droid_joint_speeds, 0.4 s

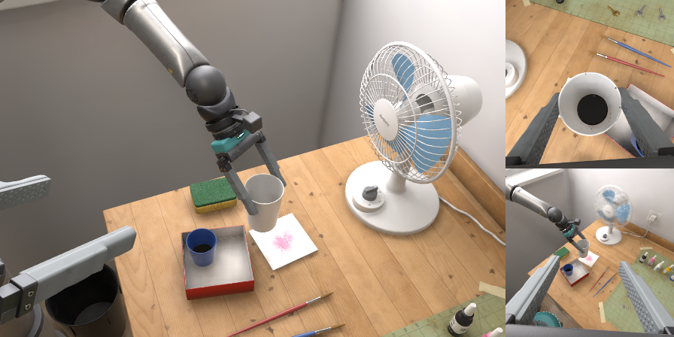R joints 56 40 -23 114 -77 85 -17, 383 -38 563, 11 84 -53, 99 -15 -4, 80. L joints -5 67 -25 99 -124 29 6, 403 344 167, 59 -18 -79, -29 -96 0, 73. Torso joints 551. Camera 597 -198 875, -25 62 -74, 92 40 2

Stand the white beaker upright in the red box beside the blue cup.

[0.00, 0.00, 0.00, 0.00, 0.00, 0.00, 0.00, 0.00, 0.03, -0.10, -0.17, 0.28, -0.06, 0.06, -0.28, 0.13, 0.000]
